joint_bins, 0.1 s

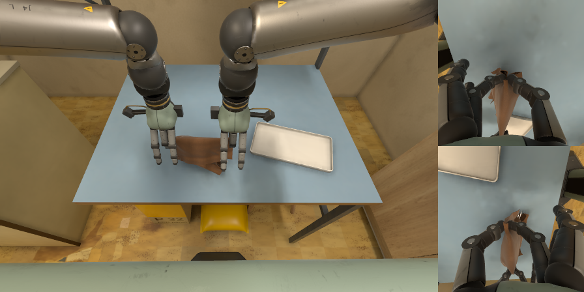R joints 114 17 -111 109 -70 17 3, 468 -42 111, 0 0 -100, -100 4 0, 0, tips 0 -17 144, 23 78 145, 0 -1 145, -23 87 141. L joints 112 31 -114 111 -72 13 -13, 491 142 97, 0 0 -100, 100 -3 0, 0, tips 0 1 143, 23 -78 145, 0 -16 144, -23 -77 145. Torso joints 681. Base. Camera 128 -1 577, 57 -1 -82, -1 -100 0

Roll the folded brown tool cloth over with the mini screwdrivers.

128 128 128 128 128 128 128 0 128 128 128 128 128 128 128 128 128 128 128 128 128 128 128 128 128 128 128 0 128 128 128 128 128 128 128 128 128 128 128 128 128 128 128 128
